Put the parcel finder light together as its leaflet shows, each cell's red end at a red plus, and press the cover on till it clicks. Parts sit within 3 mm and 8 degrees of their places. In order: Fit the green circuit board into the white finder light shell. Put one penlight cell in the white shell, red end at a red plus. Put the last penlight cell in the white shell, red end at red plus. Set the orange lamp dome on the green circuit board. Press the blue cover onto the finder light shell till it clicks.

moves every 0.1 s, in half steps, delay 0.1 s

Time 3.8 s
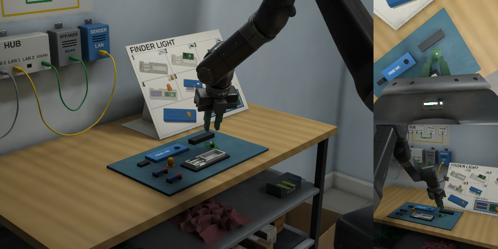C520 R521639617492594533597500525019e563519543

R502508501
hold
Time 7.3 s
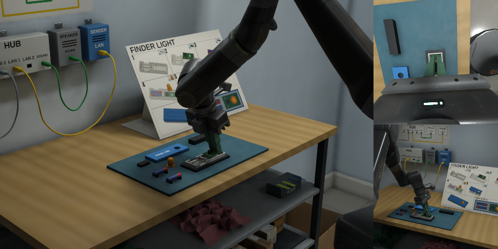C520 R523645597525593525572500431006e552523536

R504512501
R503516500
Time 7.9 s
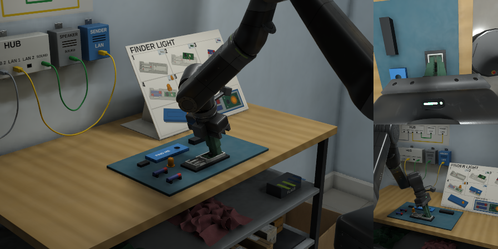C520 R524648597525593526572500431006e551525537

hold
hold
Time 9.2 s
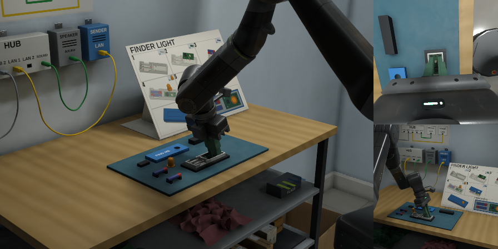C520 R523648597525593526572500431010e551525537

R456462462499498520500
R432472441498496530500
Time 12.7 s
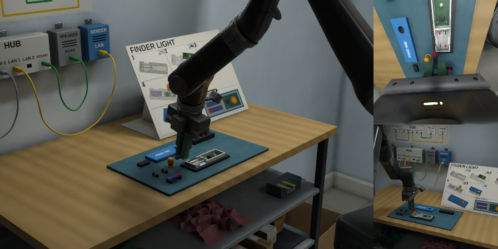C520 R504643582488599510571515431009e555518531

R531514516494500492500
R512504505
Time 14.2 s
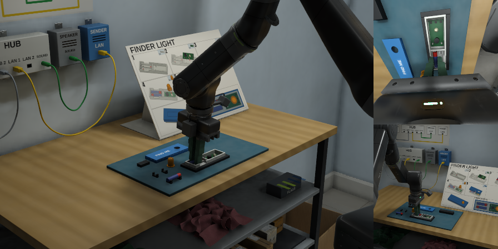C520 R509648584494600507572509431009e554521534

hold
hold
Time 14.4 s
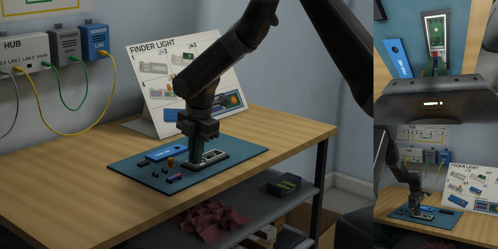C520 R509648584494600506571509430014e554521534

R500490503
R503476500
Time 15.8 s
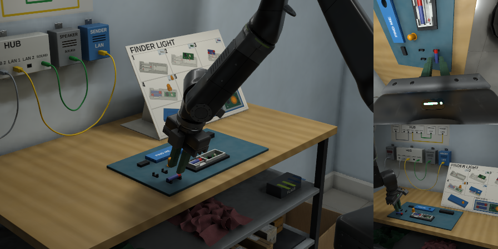C520 R497642559476594524568534434017e554512514

R495530506
R493530508499502502500
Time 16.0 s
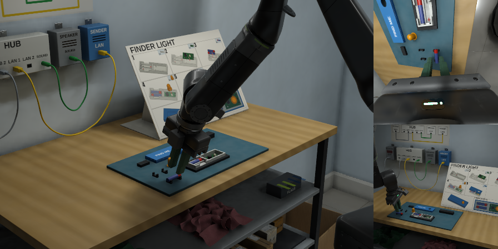C520 R496644560476594524567534434017e553513515

R496520505
R502510501500500500500
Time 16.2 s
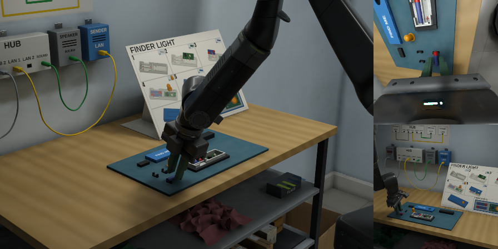C520 R495647560476594523567534434017e550516516

hold
hold
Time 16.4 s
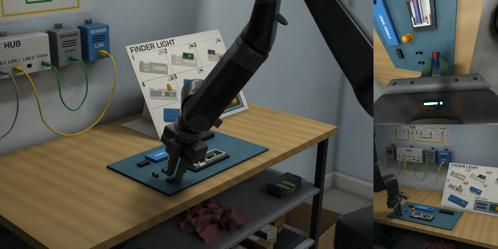C520 R495649561476594523567534434017e549517517

R503498500500500500490
hold
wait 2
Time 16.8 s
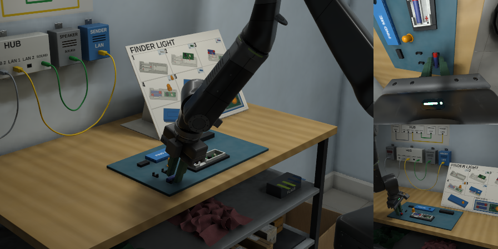C520 R495649561476594523567533434017e549517517

hold
hold
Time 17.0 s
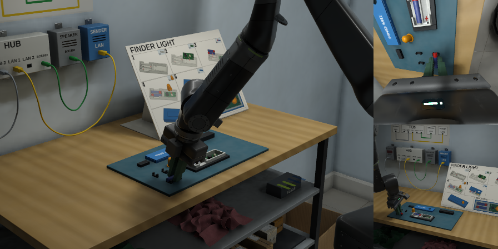C520 R495649561476594523567533434009e549517517

R503494500500500500497
R503482500
R503468500500496500500
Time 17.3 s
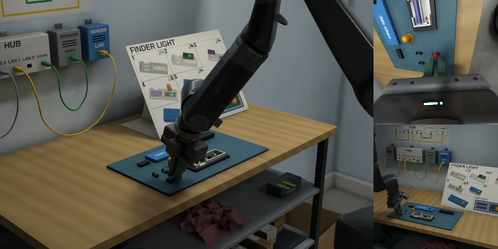C520 R495648561476594523567533434009e550516517

R506466505505474494500
R512470513512450486500
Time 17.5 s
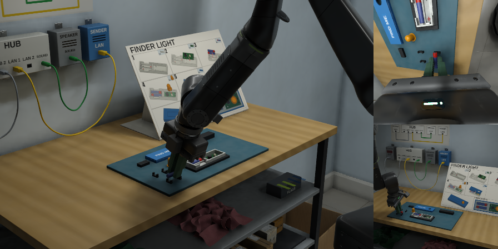C520 R495644561476594523570533437009e553513516

R514480517514436483500
R515492519516428482500
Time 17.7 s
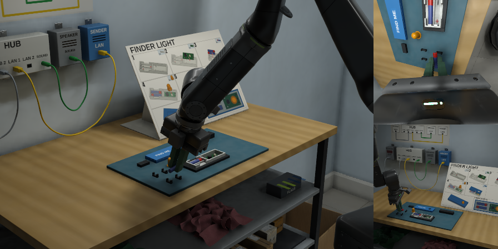C520 R497642563476595522584531456009e555512517

R517498517517424480500
R518498519517424480500
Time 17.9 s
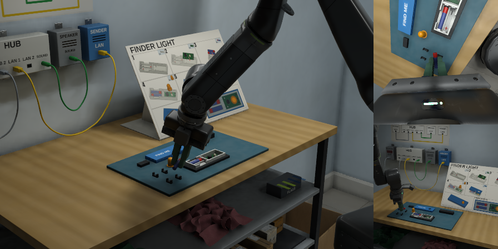C520 R498641565477595521595527483009e555512518

R518498519516424482500
R517500517516424482500
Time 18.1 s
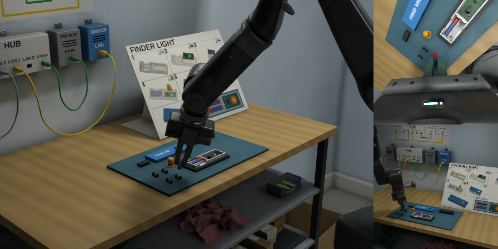C520 R499641566478595521598522505009e556512519

R515500519516424482500
R515500519516424482500
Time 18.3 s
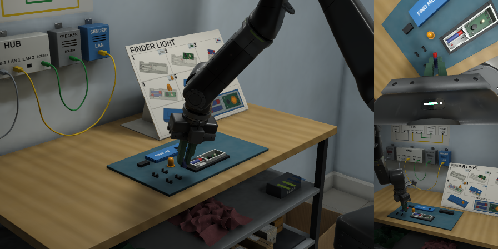C520 R501642568478596520593514535009e556512520

R517498517514424483500
R518498519514424483500
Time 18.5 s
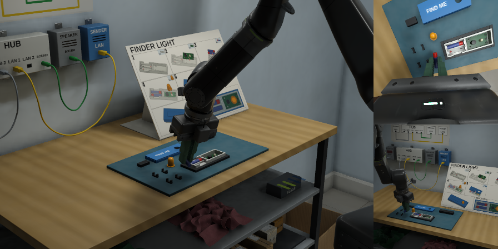C520 R503642571479596519575503566009e557512522

R518498519514424483500
R517500517514424483500
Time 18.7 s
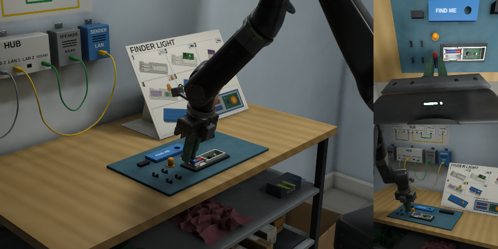C520 R505642573480596518552495585009e558512524

R517500517514422483500
R517498517514422483500
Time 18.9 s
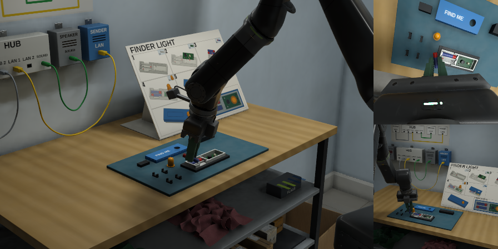C520 R506642575481596518532489594009e558512524

R517498517513424485500
R515500519513424485500
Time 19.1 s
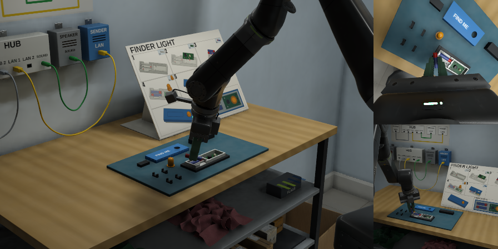C520 R508642577482597517495482598009e559512526

R515502519512426486500
R515504516512430486500
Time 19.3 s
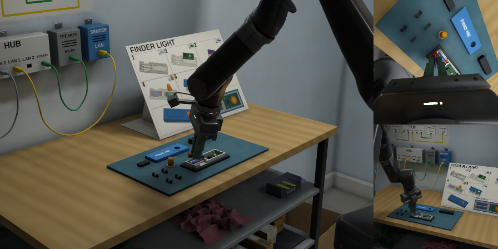C520 R509642579482597517473479594009e559513527

R515512513509440489500
R511518509507454492500
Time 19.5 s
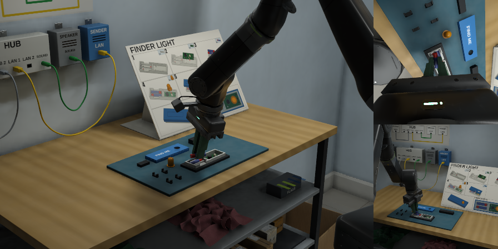C520 R511643581483597516448477582009e559513529

R506512505504476495500
hold
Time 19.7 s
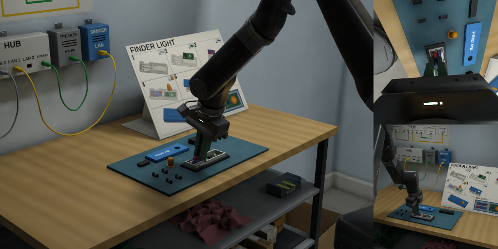C520 R512645582483597515431477569009e558515531

R503498500
R503498500500500500500
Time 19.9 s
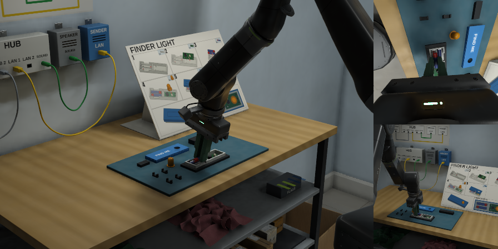C520 R512645582483597515430478568009e558515531

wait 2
R501504498501500498500
R500510497
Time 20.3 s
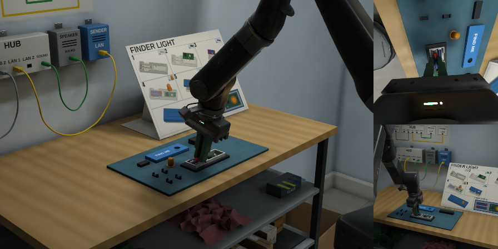C520 R512646582484597515430478568009e558515531

R500508500
R502504501
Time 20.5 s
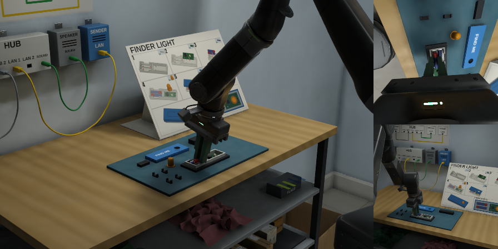C520 R512647582484598516430478568009e557516531

R503502500
R503502500
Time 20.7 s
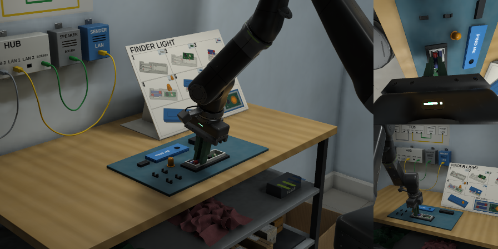C520 R512647582484598516430478568009e557516531

R503502500
hold
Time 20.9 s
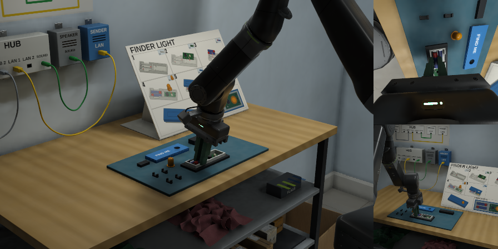C520 R512648582484598516430478568009e557516531

hold
R501500498500498500512
hold
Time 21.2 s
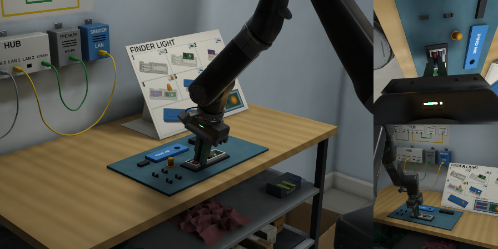C520 R512648582484598515430478568009e557516531

hold
R503498500
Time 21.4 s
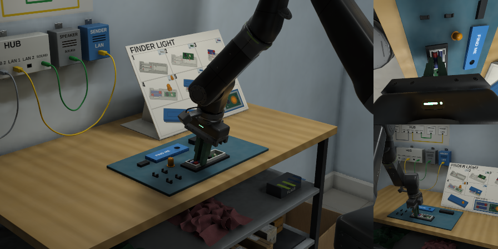C520 R512648582484598515429478567010e557516531

hold
hold
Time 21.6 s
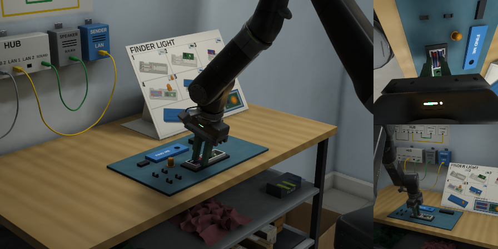C520 R512648583484597515429478567021e557516531

R504492498
R504478498
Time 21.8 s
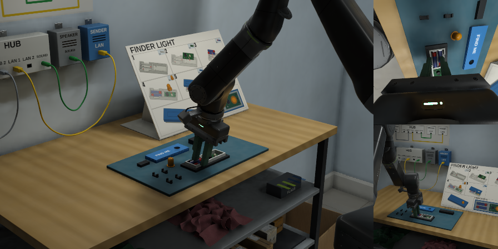C520 R512647582484598515430478567021e557516531

R493466499496514505500
R477466499489538512500
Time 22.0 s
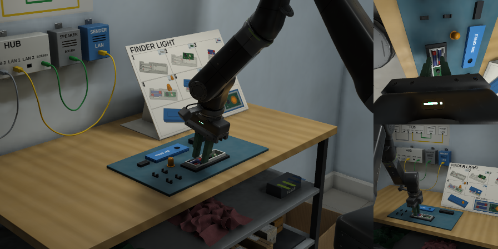C520 R511644582483597515433478571021e559514530

R465474501483556520500
R457484500477568523500
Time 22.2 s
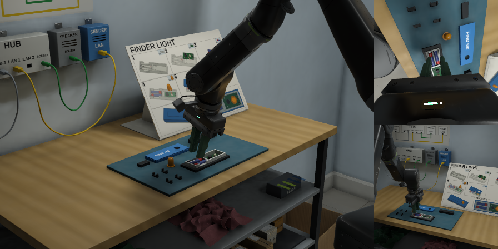C520 R508641582481597514445478581021e559514530

R455492500475572523500
R456494499474568520500
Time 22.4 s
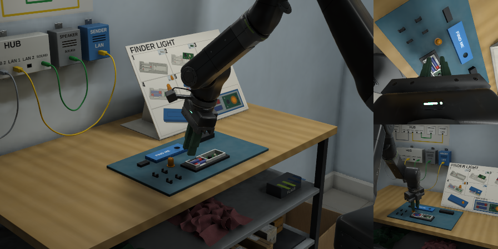C520 R502640583474596510478484596021e559515531

R463496500476560519500
R469500499478550516500
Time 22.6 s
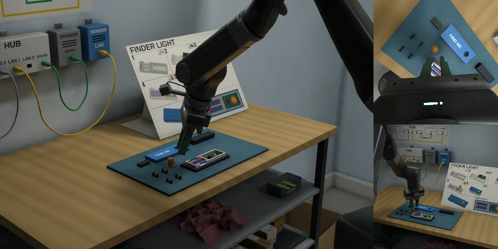C520 R497640583469595508503493600021e558516531

R479502500485534511500
R492498501493514505500
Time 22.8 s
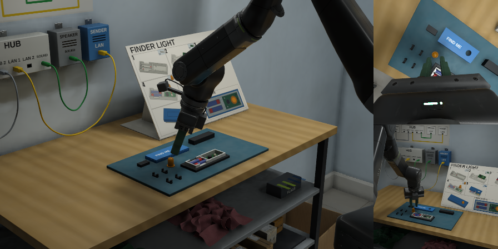C520 R495640583467594507515498599021e557516532

hold
R503498500500500500500
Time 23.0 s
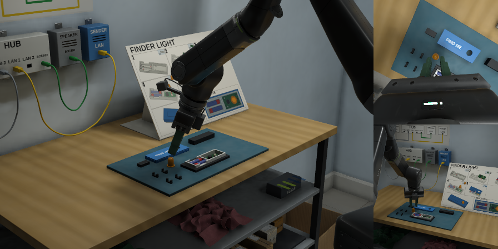C520 R494640583466594506519500598021e557517532

hold
hold
R496514499500500500505
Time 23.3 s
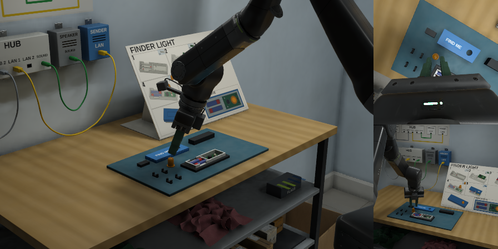C520 R494640583466594506519500598021e557517532

R490530499
R492530501
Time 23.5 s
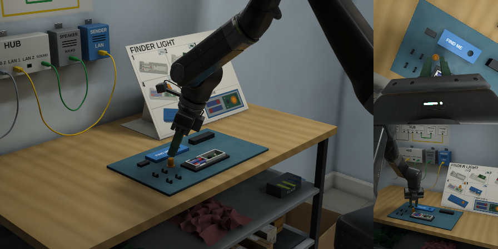C520 R493643583466594506519500598021e556518533

R494520500502500501500
hold
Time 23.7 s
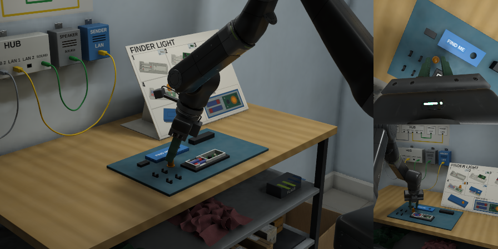C520 R492646583466594506519500598026e554520534

R501502498
hold
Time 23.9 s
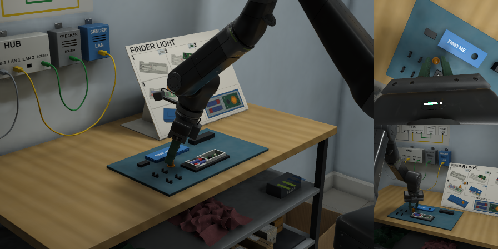C520 R492647583466594507519500598026e553521534

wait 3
R503498500500500500485
hold
hold
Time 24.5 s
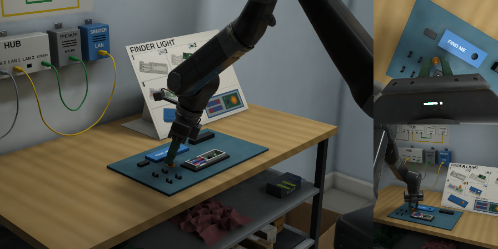C520 R492647583466594507519500598026e553521534

hold
hold
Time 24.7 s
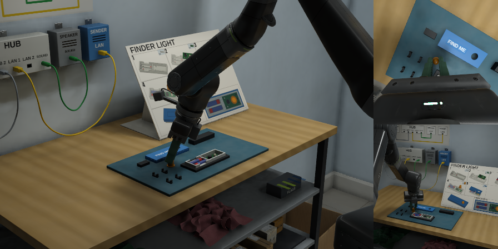C520 R492647583466594507519500598015e553521534

hold
R503488500500500500496
R503474500
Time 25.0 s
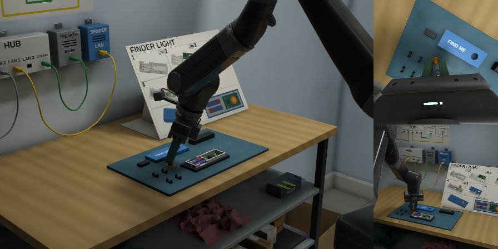C520 R492646583466594507519500598015e553521534

R523470510500506500500
R561478527500516500500
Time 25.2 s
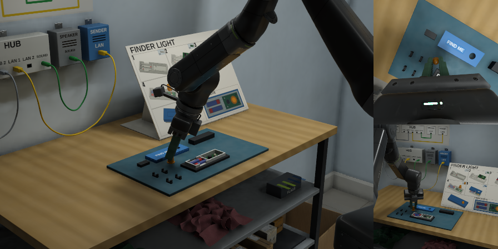C520 R492643583466594507519500598015e554520533

R591486539500524500500
R604494542500528500500
